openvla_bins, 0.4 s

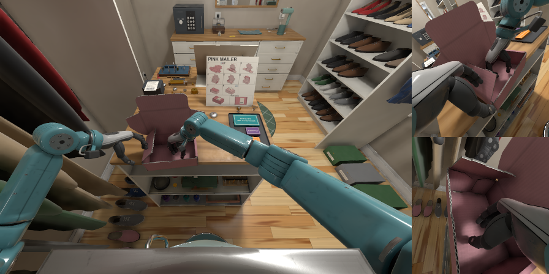R -128 78 629, -1 79 62, -81 -37 45, 34, tips 15 22 125, 21 71 125, 4 71 125. L -254 64 517, 30 70 65, -34 72 -61, 59, tips 15 -9 124, 21 -83 125, 5 -84 125. Base. Head 0 50. Camera 553, 0 -64 -76

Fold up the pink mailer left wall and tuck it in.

128 128 128 128 128 128 114 128 128 128 128 128 128 128 128 128 133 124 136 139 147 181 160 128 128 128 128 126 129 128 128 128 128 128 128 128 128
